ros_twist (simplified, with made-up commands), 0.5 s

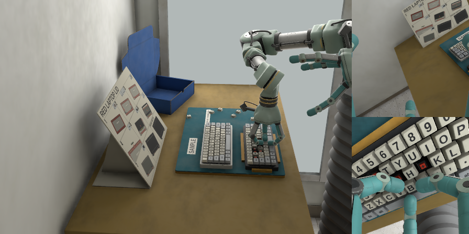R 354 -260 41, 0 0 -100, -100 3 0, 18, tips 0 -18 133, 15 8 133, -15 8 133. L 483 41 402, 68 -63 -37, -67 -74 5, 142, tips 0 82 147, 71 -41 147, -71 -41 147. Camera 1205 839 802, -38 -82 -43, -90 43 -2

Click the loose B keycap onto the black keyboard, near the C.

right_twist: {linear: {x: -0.003, y: -0.001, z: 0.004}, angular: {x: 0.01, y: 0.00, z: 0.00}}
right_gripper: {position: 0.007}
right_thumb: {thumb_x: 0.000, thumb_y: 0.011, thumb_z: 0.000}
right_index: {index_x: -0.009, index_y: -0.003, index_z: 0.000}
right_middle: {middle_x: 0.010, middle_y: -0.006, middle_z: 0.000}
left_twist: {linear: {x: 0.000, y: 0.000, z: 0.000}, angular: {x: 0.00, y: 0.00, z: 0.00}}
left_gripper: {position: 0.142}
left_thumb: {thumb_x: 0.000, thumb_y: 0.000, thumb_z: 0.000}
left_index: {index_x: 0.000, index_y: 0.000, index_z: 0.000}
left_middle: {middle_x: 0.000, middle_y: 0.000, middle_z: 0.000}
